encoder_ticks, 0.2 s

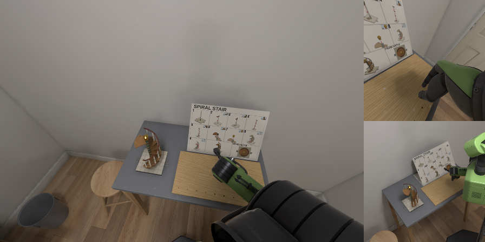R joints -25 34 129 -112 129, 263 -369 126, 20 3 -98, -39 -92 -10, 5, tips 15 33 125, 15 61 126, 6 43 74, -10 40 66. Torso joints 836. Base. Head -29 46. Camera 121 -39 792, 61 -33 -72, -48 -88 0
1767,2430,3510,775,3515,5,15,33,125,15,61,126,6,43,74,-10,40,66,836,0,0,2048,1723,2570

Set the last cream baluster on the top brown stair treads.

1677,2479,3511,776,3683,5,15,32,125,15,61,126,6,43,75,-10,40,66,836,0,0,2048,1723,2570
